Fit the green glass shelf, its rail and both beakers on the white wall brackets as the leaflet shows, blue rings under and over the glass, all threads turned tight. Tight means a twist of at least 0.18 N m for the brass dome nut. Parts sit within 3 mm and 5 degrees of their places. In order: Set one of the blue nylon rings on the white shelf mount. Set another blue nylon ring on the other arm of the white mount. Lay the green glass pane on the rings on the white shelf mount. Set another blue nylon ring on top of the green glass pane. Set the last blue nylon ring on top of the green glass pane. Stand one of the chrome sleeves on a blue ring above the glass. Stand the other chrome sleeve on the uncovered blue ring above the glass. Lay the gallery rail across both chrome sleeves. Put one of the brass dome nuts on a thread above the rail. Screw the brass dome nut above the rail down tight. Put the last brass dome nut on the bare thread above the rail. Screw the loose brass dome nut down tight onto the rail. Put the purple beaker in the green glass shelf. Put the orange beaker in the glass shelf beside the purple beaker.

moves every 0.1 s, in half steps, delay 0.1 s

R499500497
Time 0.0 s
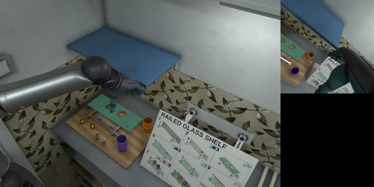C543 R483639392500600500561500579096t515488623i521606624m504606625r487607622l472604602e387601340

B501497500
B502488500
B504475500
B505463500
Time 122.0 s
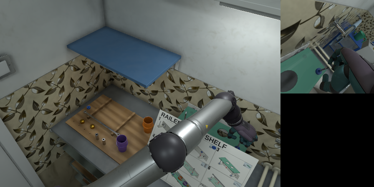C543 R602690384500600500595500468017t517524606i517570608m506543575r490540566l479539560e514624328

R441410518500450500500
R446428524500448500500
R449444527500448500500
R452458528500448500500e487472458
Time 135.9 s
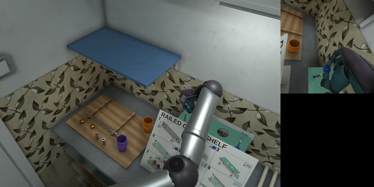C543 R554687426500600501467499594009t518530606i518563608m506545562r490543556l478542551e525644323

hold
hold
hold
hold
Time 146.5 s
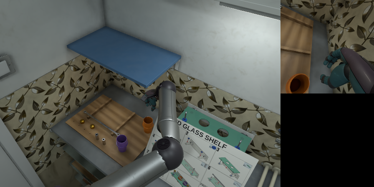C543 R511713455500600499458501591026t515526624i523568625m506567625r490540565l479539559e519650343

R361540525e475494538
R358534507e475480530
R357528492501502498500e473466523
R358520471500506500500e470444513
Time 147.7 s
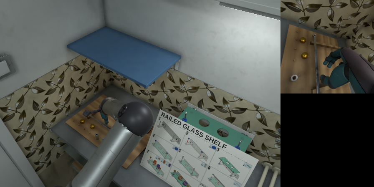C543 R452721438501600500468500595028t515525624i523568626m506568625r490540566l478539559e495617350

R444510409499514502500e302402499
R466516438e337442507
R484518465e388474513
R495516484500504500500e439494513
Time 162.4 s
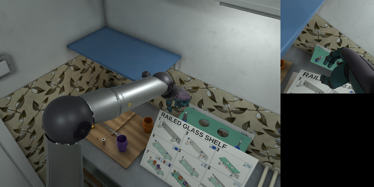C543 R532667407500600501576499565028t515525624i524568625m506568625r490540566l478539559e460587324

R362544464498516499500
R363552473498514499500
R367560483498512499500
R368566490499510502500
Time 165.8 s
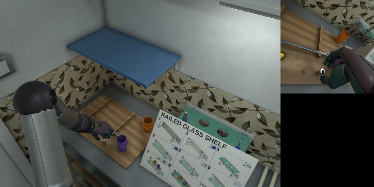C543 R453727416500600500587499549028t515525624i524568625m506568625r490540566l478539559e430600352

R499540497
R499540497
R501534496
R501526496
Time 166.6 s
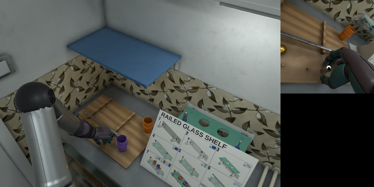C543 R453735415500600500587499550028t515525624i524568625m506568625r490540566l478539559e426605358

Rt500504500i500496500m500496500
hold
Rt500504500i500496500
Rt500504500i500496500m500496500
Ri500496500
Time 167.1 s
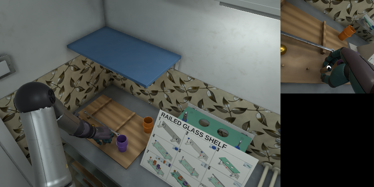C543 R453735415500600500587499549020t515529624i524564625m506564625r490540566l478539559e426606358

Rt500503500i500496500m500496500
Rt500504500i500496500m500496500
Ri500496500m500496500
Rt500502500i500497500m500496500
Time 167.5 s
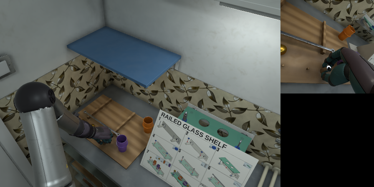C543 R453735415500600500587499549012t515533624i524560625m506560625r490540566l478539559e426606358

Ri499499500m501500500
Rt500507498i499498499m500499499r500500499l501500499
Rt501511496i499496498m500497498r500500497l501500497
Rt501512496i499495498m500496498
R501494498i499494498m500495498r500500497
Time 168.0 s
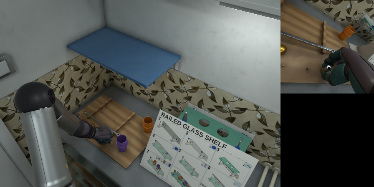C543 R453735415500600500587499549009t515535624i524559625m506559625r490540564l479539557e426606358

R501488498i499493498r500500497l501500498
R501476498l501501498
R501468498r500500497l500500498
R501464496l500500498
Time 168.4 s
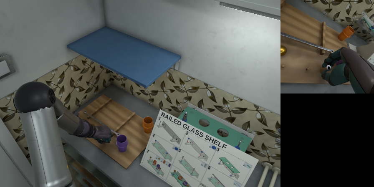C543 R453734415500600500587499549009t515535624i524559625m506559625r490540561l479540555e427605357

R499468497r500501497l500500498
R499478497
R499486497
Rr499501498l500501499
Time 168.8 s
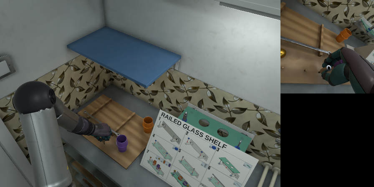C543 R453729415500600500587499550009t515535624i524559625m506558625r490541558l479540553e429602354

hold
hold
R506486496r500502499l500501499
R511470493500498500500
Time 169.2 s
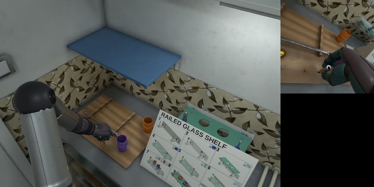C543 R453729415500600500587499549009t515535624i524559625m506558625r490542556l478541552e429601354

R522446486500496500500
R532426481500492500500
R551406473500492500500
R570392469500490500500
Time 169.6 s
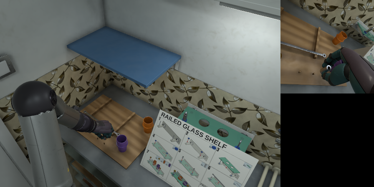C543 R456721414500600500586499551009t515535624i524559625m506558625r490543556l478542551e432597349

R587386466500490500500
R598388465500490500500
R607392464500492500500
R615398467500494500500
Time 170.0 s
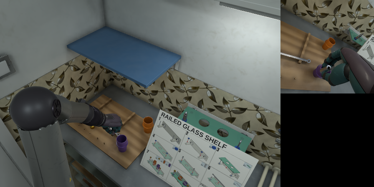C543 R469704409500600500583500556009t515535624i524559625m506558625r490543556l478542551e441588333

R620402471500494500500
R623406472500494500500t502509498
R627410475
R631414474500496500500
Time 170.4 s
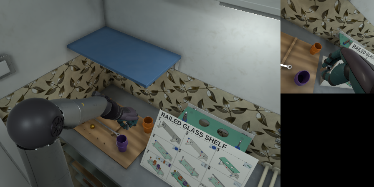C543 R487690405500600500581500558009t515535624i524559625m506558625r490543556l478542551e446584320

R634418478501494498500
R636422478
R640426479501494498500
R642430480501494498500
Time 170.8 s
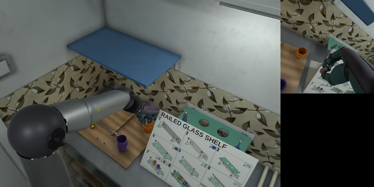C543 R507677402500600500580500560009t516534624i524559625m506558625r490543556l478542551e449583315

R644434481501492498500
R644440481501490498500
R646446480501488498500
R649452478500488500500
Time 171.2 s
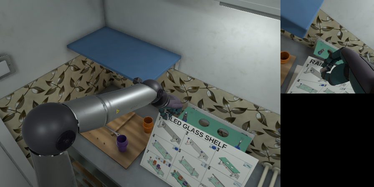C543 R529668400500600500578500563009t516534624i524559625m506558625r490543556l478542551e454584316

R649460476500486500500
R652466475500484500500
R652476475501480498500
R653486471501478498500
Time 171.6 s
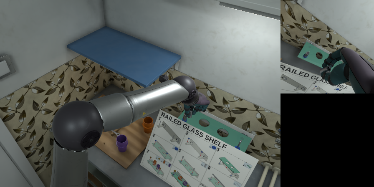C543 R552662397500600499573501569009t516534624i524559625m506558625r490543556l478542551e466587321

R652500469503474499500
R651512466503472499500
R647526463503468499500
R644538460501464498500
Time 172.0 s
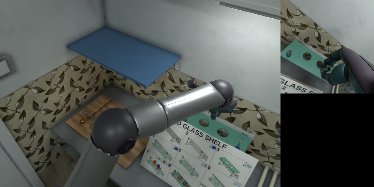C543 R575662393500600500563500578009t516534624i524559625m506558625r490543556l478542551e484595323

R637556457500462500500
R627568456500460500500t501510496
R603578459502464501500
R577578465503470499500
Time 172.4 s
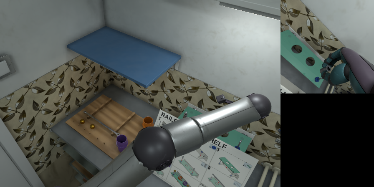C543 R596670387500600499545501589009t516535624i524559625m506558625r490543556l478542551e505611322

R546566475503480499500
R524548485
R506528494
hold
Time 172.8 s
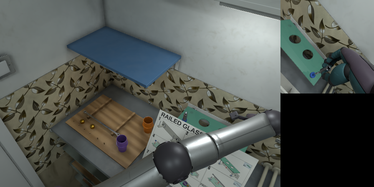C543 R605680383500600500535500594009t516535624i524559625m506558625r490543556l478542551e516624321

hold
hold
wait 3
R496498501
R493498502
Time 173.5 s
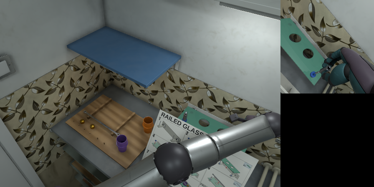C543 R605682383500600500535500594009t516535624i524559625m506558625r490543556l478542551e517625321

hold
hold
hold
hold
hold
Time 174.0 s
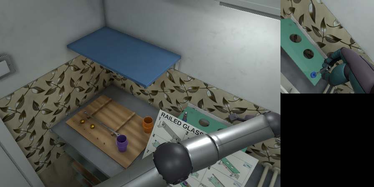C543 R604682383500600500535500594009t516535624i524559625m506558625r490543556l478542551e517625321

R498502499
R498506499
R498510499t500510498
R496510499
R496510499
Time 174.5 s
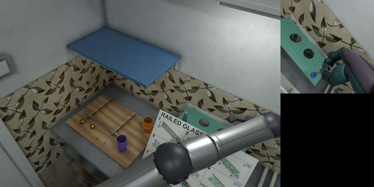C543 R604683383500600500535500594009t515534624i524559625m506558625r490543556l478542551e517625321

R496510499
R496510499
R498512499
R498510499
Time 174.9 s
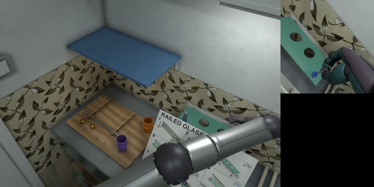C543 R604685383500600500535500594009t515534624i524559625m506558625r490543556l478542551e517625321

R498510499
hold
hold
hold
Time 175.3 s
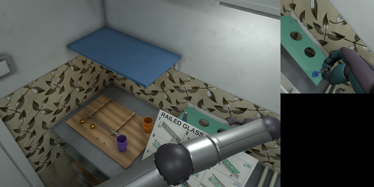C543 R604687383500600500535500594009t515534624i524558625m506558625r490543556l478542551e517625321

hold
R496506499
R496516499
R496532499
R496544499
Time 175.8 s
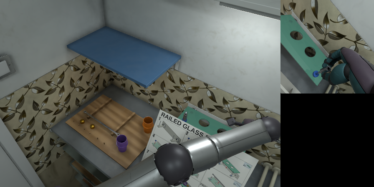C543 R604688383500600500535499594009t515534624i524558625m506558625r490543556l478542551e517626321

R498550499
R498548499t502510497
R498540499
R496526499
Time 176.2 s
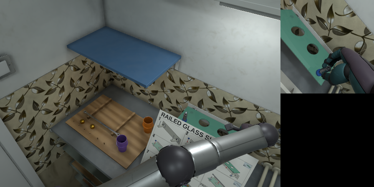C543 R604696383500600500535500594009t515534624i524558625m506558625r490543556l478542551e518627320

R496514499
hold
hold
hold
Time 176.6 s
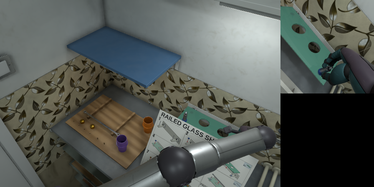C543 R604698383500600500535500594009t515534624i524558625m506558625r490543556l478542551e519628320

hold
Rt501505498i499497499m500498499
Rt500499500i500499500m500499500
Rt500498500i500502500m500502500
Rt500496500i500504500m500505500
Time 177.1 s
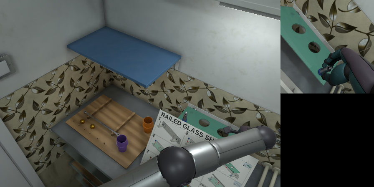C543 R604698383500600500535500594011t515533624i524559625m506558625r490543556l478542551e519628320

Rt500492500i500510500m500510500r500499502l500499501
Rr500496504l501497503
Rt500496500i500505500r500499505l500499504
Rr500499503l500499503
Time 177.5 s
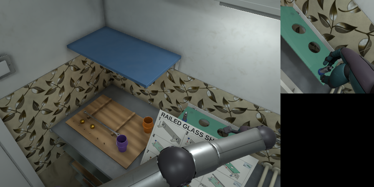C543 R604698383500600500535500594027t515525625i524568625m506568625r490541559l478540553e519628320

Rr500501504l500501504
Rl501499504
Rr500501503l501499504
Rr500500502
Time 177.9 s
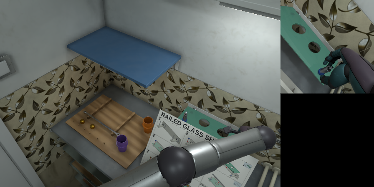C543 R604698383500600500535500594028t515525624i524568625m506569625r490541563l478539558e519628320

hold
Rr500499501
Rr500499501
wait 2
R498486499t500503500i499498500m500499500
R498470499t500508498i499496499m500497499r500500499l500501498
R497444501t500503500i500499500m500499500r500500501l500501500
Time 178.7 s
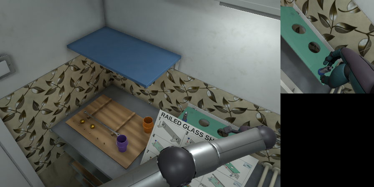C543 R604698383500600500535500594026t515527624i524567625m506568625r490540565l479539559e519628320

R494422500t500499500r500500501l500500501
R474400502500504500500m500500501
R451388502498510499500
R420388507498516499500
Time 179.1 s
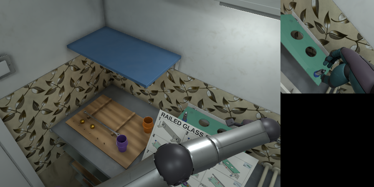C543 R603687384500600500536500593024t515528624i524567625m506567625r490540566l478539560e517625320

R398396508498520499500
R380412510498522499500
R370426511501522498500
R362442515499520497500
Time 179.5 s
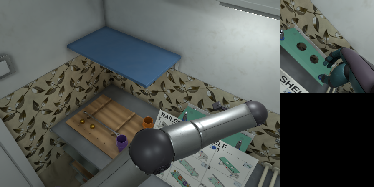C543 R588671385501600500545500589024t515527624i524567625m506567625r490540566l478539560e503608319

R358456515499520497500
R352470520498518499500
R352482520498516499500
R351494522498514499500
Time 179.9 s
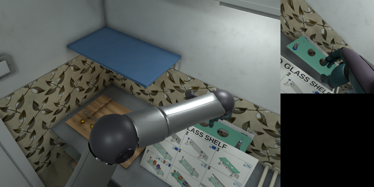C543 R567664388502600499555500584024t515527624i524567625m506567625r490540566l478539560e484593317

R353504524499514497500
R353514529499512497500
R356522532499510497500
R358532533498508499500
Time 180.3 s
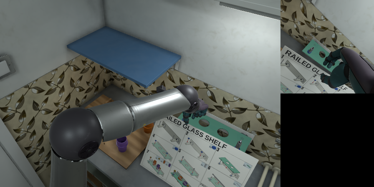C543 R544665392503600498561499580024t515527624i524567625m506567625r490540566l478539560e466586315

R361538536498506499500
R365546539498506499500
R366550539
R370556543
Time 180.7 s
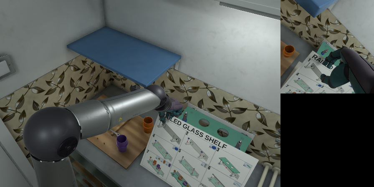C543 R523671398504600497563500577024t515527624i524567625m506567625r490540566l478539560e456584313

R371558543499502497500
R374564548
R378566550
R380570555
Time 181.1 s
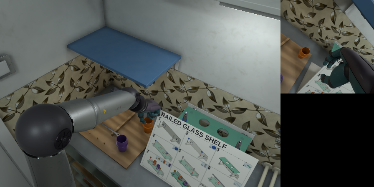C543 R504681405505600496564500577024t515527624i524567625m506567625r490540566l478539560e452584315

R382570555500500500500
R383572558
R385574559499498497500
R389574562
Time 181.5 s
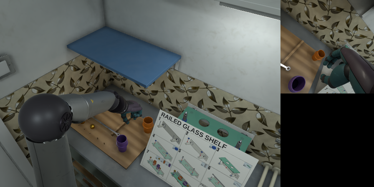C543 R486692414505600495564500577024t515527624i524567625m506567625r490540566l478539560e449585324

R392576565
R394574570e460542594
R396576571501498498500
R399574574
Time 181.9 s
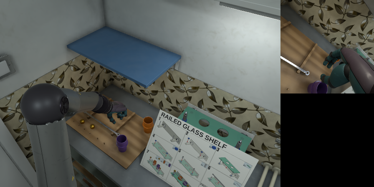C543 R469703425506600495564500577024t515527624i524567625m506567625r490540566l478539560e443590338

R401576576499498497500
R404576579
R407576581
R421576571
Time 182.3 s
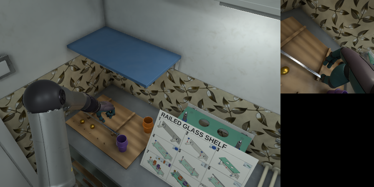C543 R454715437508600494563500578024t515527624i524567625m506567625r490540566l478539560e436599352

R439572557500502500500
R461560535
R482544517
R492526504
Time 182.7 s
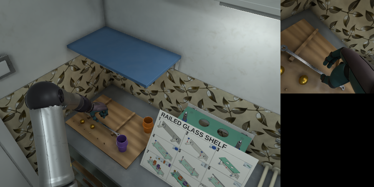C543 R445726446508599493563500577024t515527624i524567625m506567625r490540566l478539560e430610364

R498512499
hold
hold
hold
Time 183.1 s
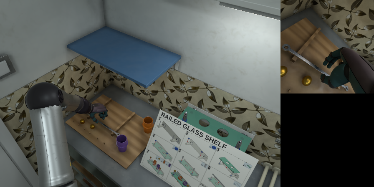C543 R445729447508599494564500577024t515527624i524567625m506567625r490540566l478539560e429612366

hold
hold
R503498497
R506500496
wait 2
R501498496
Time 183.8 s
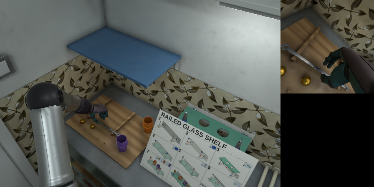C543 R445729447508599494564500577024t515527624i524567625m506567625r490540566l478539560e429612366

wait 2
R499504496
R499512496
R500524494
R500530494
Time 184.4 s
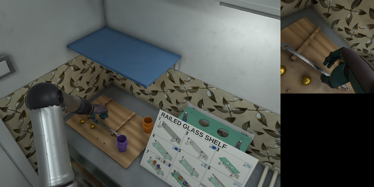C543 R445730446508599494564500577024t515527624i524567625m506567625r490540566l478539560e428613366

R499528496
R499520496
hold
hold
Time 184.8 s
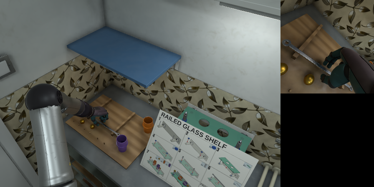C543 R445734446508599494564500577024t515527624i524567625m506567625r490540566l478539560e427615367

hold
hold
Rt500504500i500495500m500495500
R501498498
Rt500504500i500495500m500495500
